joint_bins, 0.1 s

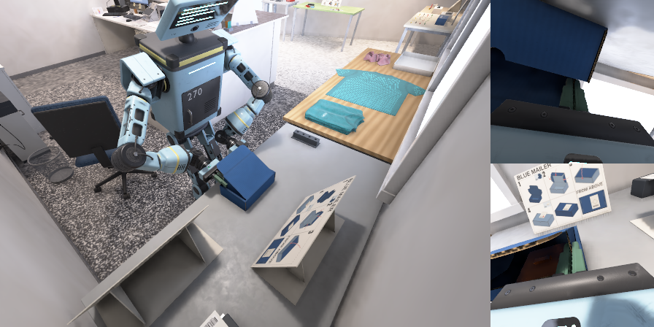R joints 68 50 -114 119 -39 -82 121, 446 -236 91, 98 -2 -21, -3 -100 -6, 3. L joints 85 -6 -132 95 1 -104 135, 449 -33 91, 98 1 -21, -3 100 -6, 2. Torso joints 498. Base. Camera 929 -694 860, -45 56 -70, 78 62 -1

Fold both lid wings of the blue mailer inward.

128 128 128 128 128 128 128 62 128 128 128 128 128 128 128 64 128 128 128 128
